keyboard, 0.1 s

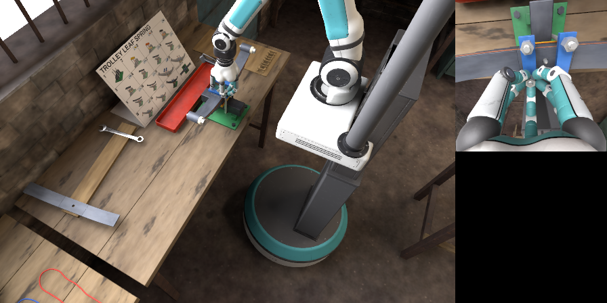R -11 905 852, 0 100 0, 100 0 6, 16, tips 0 -16 147, 17 -5 146, 9 13 147, -10 14 147, -16 -6 147. Base. Camera 1923, 0 85 53, 100 0 0

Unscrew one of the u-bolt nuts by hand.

> q6 x16 thumb 0 3 -2 index -3 1 -2 middle -2 -3 -2 ring 3 -3 -2 little 6 3 -2
